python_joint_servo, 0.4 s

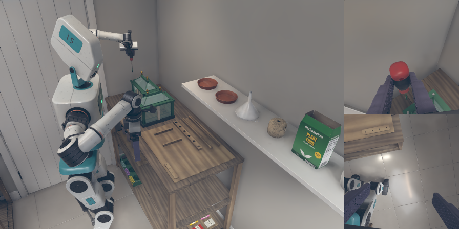R joints 159 73 -130 119 -61 106 -137, 320 -349 342, 0 0 -100, 0 -100 0, 128. L joints 13 133 -28 101 -98 69 90, 323 728 379, 7 72 -69, 100 -9 0, 32. Torso joints 392. Base. Camera 340 -1297 1159, 12 82 -56, 99 -15 0
right.servo_j([2.775, 1.271, -2.262, 2.078, -1.071, 1.842, -2.384])
right.gripper.move(0.128)
left.servo_j([0.234, 2.321, -0.483, 1.755, -1.702, 1.204, 1.563])
left.gripper.move(0.032)
torso.move(0.392)
base.move(0.000, 0.000, 0.000)

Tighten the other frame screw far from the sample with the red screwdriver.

right.servo_j([2.777, 1.269, -2.261, 2.074, -1.067, 1.844, -2.385])
left.servo_j([-0.202, 2.338, -0.239, 1.526, -1.535, 1.460, 1.933])
left.gripper.move(0.000)
torso.move(0.391)
